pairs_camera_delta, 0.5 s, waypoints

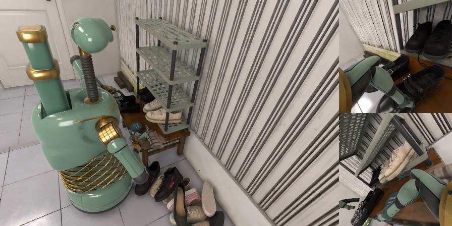R -200 97 1138, -50 -57 65, 85 -18 50, 81, tips 13 -16 100, 18 95 101, 4 96 102. L -364 -106 1349, 46 71 53, -4 61 -79, 81, tips 14 16 100, 17 -92 103, 3 -96 102. Camera 1150, 9 -78 -62

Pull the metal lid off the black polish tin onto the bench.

R: position x=+0 y=+0 z=+0 rotation rx=+0.0 ry=+0.0 rz=-0.1 thumb thumb_x=+0 thumb_y=+0 thumb_z=-1 index index_x=+0 index_y=+1 index_z=-1 middle middle_x=+0 middle_y=+0 middle_z=+0 | L: position x=+54 y=+3 z=-7 rotation rx=+0.3 ry=-15.5 rz=+11.4 thumb thumb_x=-1 thumb_y=+0 thumb_z=+0 index index_x=+0 index_y=-3 index_z=-2 middle middle_x=+0 middle_y=+0 middle_z=+0
